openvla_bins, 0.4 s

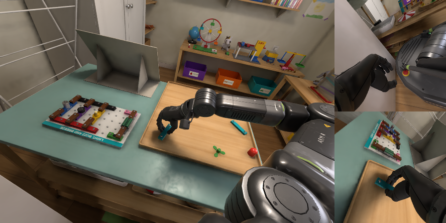R -6 78 587, -14 73 67, -86 -43 29, 15, tips 15 32 124, 24 62 125, 7 62 125, -9 41 58, -21 40 53. L -247 789 288, -5 63 77, 19 77 -61, 31, tips 15 -23 124, 21 -70 126, 4 -70 125, -12 -71 122, -28 -73 109. Base. Head -45 34. Camera 1244, 14 -73 -66

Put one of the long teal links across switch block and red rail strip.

88 105 102 121 166 162 1 128 128 128 128 128 128 128 128 128 128 129 127 128 129 127 128 128 128 128 128 128 82 128 128 128 128 128 128 128 128 128 128 128 128 128 128 128 128 128 128 128 128
